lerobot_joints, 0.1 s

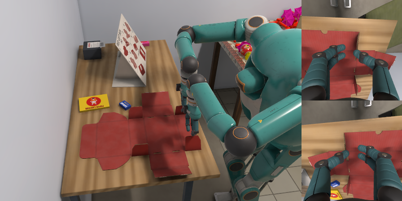R joints 80 43 -66 113 78 -98 -5, 392 -88 85, 1 -9 -100, 1 100 -9, 20, tips 0 -15 143, 12 23 146, -12 23 146. L joints 80 41 -65 111 77 -100 -7, 395 82 83, 0 10 -100, 1 100 10, 18, tips 0 12 142, 12 -23 147, -12 -23 147. Torso joints 467. Base. Camera 674 890 915, -10 -78 -62, -99 13 0
{"right_j1.pos": 80.4, "right_j2.pos": 43.2, "right_j3.pos": -66.3, "right_j4.pos": 113.0, "right_j5.pos": 77.8, "right_j6.pos": -97.9, "right_j7.pos": -4.9, "right_grip.pos": 16, "right_thumb_x.pos": 0.0, "right_thumb_y.pos": -14.8, "right_thumb_z.pos": 142.5, "right_index_x.pos": 11.5, "right_index_y.pos": 22.8, "right_index_z.pos": 146.4, "right_middle_x.pos": -11.5, "right_middle_y.pos": 22.8, "right_middle_z.pos": 146.4, "left_j1.pos": 79.5, "left_j2.pos": 41.0, "left_j3.pos": -64.9, "left_j4.pos": 111.0, "left_j5.pos": 76.9, "left_j6.pos": -100.0, "left_j7.pos": -6.7, "left_grip.pos": 15, "left_thumb_x.pos": 0.0, "left_thumb_y.pos": 12.3, "left_thumb_z.pos": 141.5, "left_index_x.pos": 11.5, "left_index_y.pos": -23.2, "left_index_z.pos": 146.8, "left_middle_x.pos": -11.5, "left_middle_y.pos": -23.2, "left_middle_z.pos": 146.8, "t1.pos": 466.7, "forward.pos": 0.0, "left.pos": 0.0, "turn_left.pos": 0.0}

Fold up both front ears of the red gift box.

{"right_j1.pos": 77.4, "right_j2.pos": 43.9, "right_j3.pos": -65.0, "right_j4.pos": 113.1, "right_j5.pos": 76.1, "right_j6.pos": -93.0, "right_j7.pos": -6.4, "right_grip.pos": 25, "right_thumb_x.pos": 0.0, "right_thumb_y.pos": -26.4, "right_thumb_z.pos": 146.4, "right_index_x.pos": 11.5, "right_index_y.pos": 23.0, "right_index_z.pos": 146.5, "right_middle_x.pos": -11.5, "right_middle_y.pos": 23.0, "right_middle_z.pos": 146.5, "left_j1.pos": 76.6, "left_j2.pos": 41.7, "left_j3.pos": -63.7, "left_j4.pos": 111.3, "left_j5.pos": 75.3, "left_j6.pos": -95.3, "left_j7.pos": -8.3, "left_grip.pos": 25, "left_thumb_x.pos": 0.0, "left_thumb_y.pos": 25.9, "left_thumb_z.pos": 146.4, "left_index_x.pos": 11.5, "left_index_y.pos": -23.7, "left_index_z.pos": 146.8, "left_middle_x.pos": -11.5, "left_middle_y.pos": -23.7, "left_middle_z.pos": 146.8, "t1.pos": 465.8, "forward.pos": 0.1, "left.pos": 0.0, "turn_left.pos": 0.0}
